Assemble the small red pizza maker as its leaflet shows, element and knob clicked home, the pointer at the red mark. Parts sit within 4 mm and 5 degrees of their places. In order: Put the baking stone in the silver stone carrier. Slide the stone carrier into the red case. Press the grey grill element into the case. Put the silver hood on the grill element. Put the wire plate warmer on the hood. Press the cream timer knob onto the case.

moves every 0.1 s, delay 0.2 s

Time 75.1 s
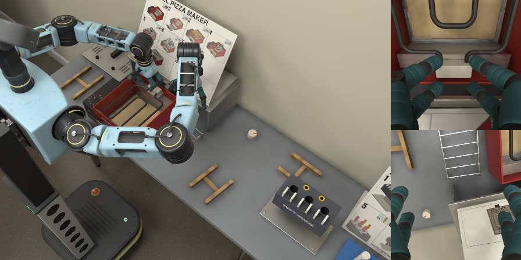C557 R498770463500600500442500581110t518437631i519563631m481563631r481437631e487724388 L456798504503600504425500566032t519524631i519476631m481476631r481524631e380749528

L445490534
L446492539499500502500
L449493543499500502500
L454495548e450495520
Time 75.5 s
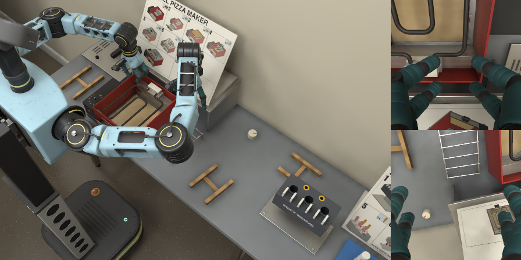C557 R497770463500600500442500581110t518437631i519563631m481563631r481437631e487724388 L441795513504600504425500566035t519525631i519474631m481475631r481526631e368750538

L459498552499500502500
L465505556499500502500
L471512558
L477519558
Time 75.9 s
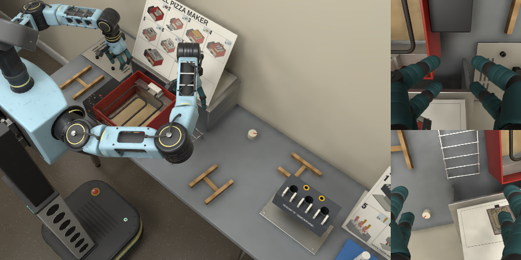C557 R497770463500600500442500581110t518437631i519563631m481563631r481437631e487724387 L423793532502600502425500566035t519525631i519474631m481475631r481526631e345749546

L481525557500500501500
L485531556500500501500
L488535555500500501500
L491538553
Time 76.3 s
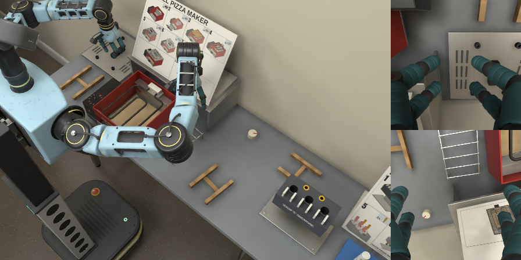C557 R497770463500600500442500581110t518437631i519563631m481563631r481437631e487724387 L416799551501600501425500566035t519525631i519474631m481475631r481526631e339750547

L493539552
L494540549501499500500
L495538545
L496531535501500500500
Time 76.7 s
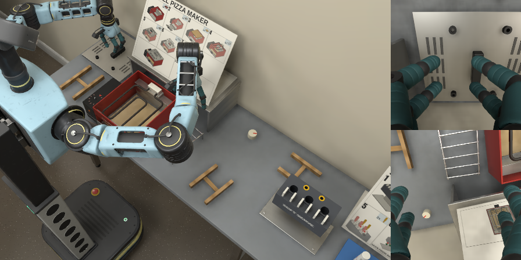C557 R497770463500600500442500581110t518437631i519563631m481563631r481437631e487724387 L413812570500600500425500566035t519525631i519474631m481475631r481526631e340754546

L497521524
L499511512
hold
L499501500
